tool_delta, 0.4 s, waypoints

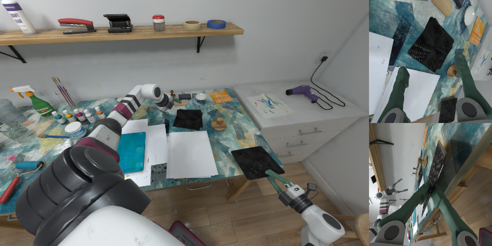R 373 586 239, -35 25 90, 8 97 -24, 1. L -63 509 580, 37 84 40, 56 -54 63, 100. Camera 654, 0 73 68, 100 0 0

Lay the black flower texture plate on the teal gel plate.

R486445509517501499499 L412497511475473522478
